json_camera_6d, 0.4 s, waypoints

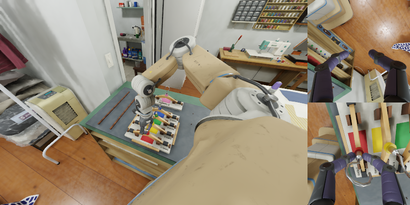R -38 163 601, 0 73 68, 57 -56 60, 12, tips 0 -14 146, 0 15 146. L -434 328 264, 0 73 68, -91 29 -31, 41, tips 0 29 146, 0 -29 146. Base. Head -48 43. Camera 648, 0 -73 -68
{"right": {"position": [-0.038, 0.163, 0.601], "rotation": [-0.825, -0.389, 0.410, 0.566, -0.563, 0.602], "gripper": 0.012, "thumb": [0.000, -0.014, 0.146], "index": [0.000, 0.015, 0.146]}, "left": {"position": [-0.434, 0.328, 0.264], "rotation": [0.423, 0.615, -0.666, -0.906, 0.286, -0.311], "gripper": 0.041, "thumb": [0.000, 0.029, 0.146], "index": [0.000, -0.029, 0.146]}, "base": [0.000, 0.000, 0.000], "head": [-0.842, 0.749]}

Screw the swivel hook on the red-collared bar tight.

{"right": {"position": [-0.038, 0.164, 0.601], "rotation": [-0.818, -0.393, 0.420, 0.575, -0.553, 0.602], "gripper": 0.000, "thumb": [0.000, 0.010, 0.133], "index": [0.000, -0.021, 0.126]}, "left": {"position": [-0.435, 0.328, 0.264], "rotation": [0.422, 0.615, -0.666, -0.906, 0.290, -0.307], "gripper": 0.041, "thumb": [0.000, 0.029, 0.146], "index": [0.000, -0.029, 0.146]}, "base": [0.000, 0.000, 0.000], "head": [-0.841, 0.749]}
